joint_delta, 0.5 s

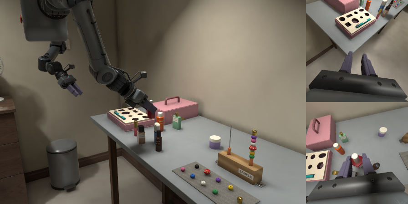R joints 0 93 -69 122 30 -21 -107, 355 -429 164, 75 8 -66, 11 -99 0, 32. L joints 21 58 -127 136 59 -26 -173, 141 103 147, 50 -54 -68, -73 -68 0, 29. Torso joints 538. Base. Camera -67 -1310 453, 43 87 -26, 90 -44 -1

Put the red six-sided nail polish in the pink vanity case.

R533399541544373489357468 B500500500
